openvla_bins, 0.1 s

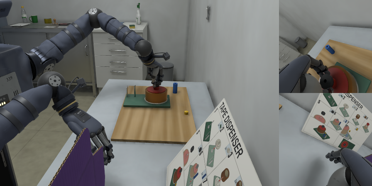R -136 168 716, 1 92 40, 90 17 -40, 96, tips 15 -12 123, 21 106 124, 4 106 125, -13 107 122, -28 104 102. L 84 -47 1213, 0 92 40, -51 35 -79, 27, tips 15 -26 124, 23 -67 125, 6 -68 125, -10 -40 58, -21 -40 53. Base. Camera 556, -1 -92 -40

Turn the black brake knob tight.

128 128 128 128 128 128 255 128 128 128 128 128 128 128 128 128 128 128 128 128 128 128 128 128 128 128 166 145 32 128 128 128 128 128 128 128 128 128 128 128 128 128 128 128 128 128 128
